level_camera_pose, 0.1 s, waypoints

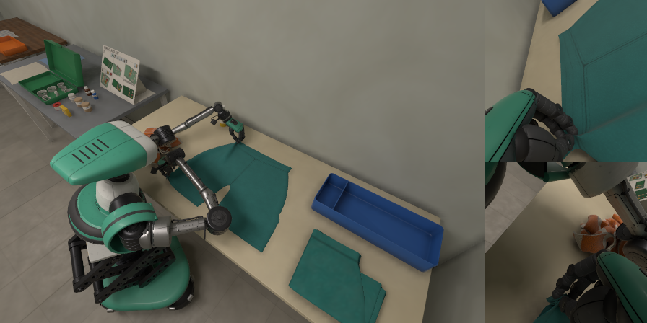R -360 912 744, 1 100 -1, -74 1 67, 0, tips 14 49 120, 26 54 123, 4 59 126, -12 53 122, -27 55 109. L -23 927 1017, 4 100 -4, -93 5 37, 0, tips 15 -49 120, 23 -58 126, 5 -57 125, -12 -51 122, -27 -54 109. Base. Camera 1761, 1 74 68, 100 -1 0
R410728436501600499426501567000t500500500i500500500m500500500r500500500l500500500 L494732504504600496407505537000t500500500i500500500m500500500r500500500l500500500 B500500500

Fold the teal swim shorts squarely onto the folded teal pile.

R412725436501600498426502567000t507531479i494484491m501486493r500499500l500499500 L494731504505600495407507535000t505469480i496525488m500512494l499499500
